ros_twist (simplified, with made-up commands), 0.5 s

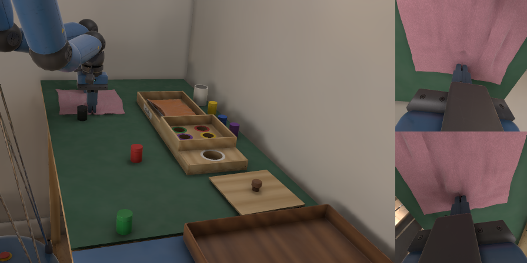R 394 156 6, 0 0 -100, 96 -27 0, 3. L 450 346 6, 0 -1 -100, -96 27 0, 3. Base. Camera -139 -1181 563, 54 74 -39, 83 -55 11

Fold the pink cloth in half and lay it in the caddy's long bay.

right_twist: {linear: {x: 0.000, y: 0.000, z: 0.055}, angular: {x: 0.00, y: 0.00, z: 0.00}}
right_gripper: {position: 0.005}
left_twist: {linear: {x: -0.001, y: 0.000, z: 0.056}, angular: {x: 0.00, y: 0.00, z: 0.00}}
left_gripper: {position: 0.005}
cmd_vel: {linear: {x: 0.000, y: 0.000}, angular: {z: 0.000}}
